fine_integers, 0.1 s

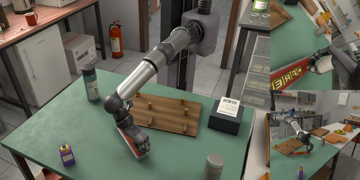R 332 -657 49, 0 1 -100, 97 26 0, 19, tips 13 22 105, 20 53 105, 5 53 105, -9 35 50. Base. Camera 800 -1006 749, -65 47 -59, 62 79 -5
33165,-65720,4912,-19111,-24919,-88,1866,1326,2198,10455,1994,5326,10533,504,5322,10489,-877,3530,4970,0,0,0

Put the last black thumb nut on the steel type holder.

33138,-65712,4757,-19173,-24886,0,346,1409,2721,10346,1984,5033,10463,496,5113,10423,-876,3528,4979,-6,5,-5
